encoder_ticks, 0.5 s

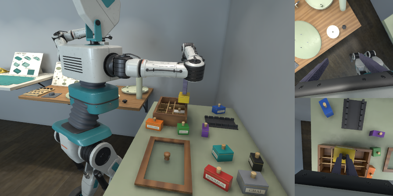R joints 87 65 -73 102 91 -105 103, 441 -360 164, 0 -1 -100, -92 -40 0, 15. L joints 141 66 -114 113 -63 104 -134, 360 320 276, 0 0 -100, 0 -100 0, 128. Torso joints 324. Camera -531 -839 480, 74 59 -32, 62 -78 2
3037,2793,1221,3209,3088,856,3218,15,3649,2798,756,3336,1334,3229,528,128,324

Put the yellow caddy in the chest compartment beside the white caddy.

3006,2746,1211,3208,3065,893,3231,0,3649,2799,756,3336,1334,3229,528,128,324
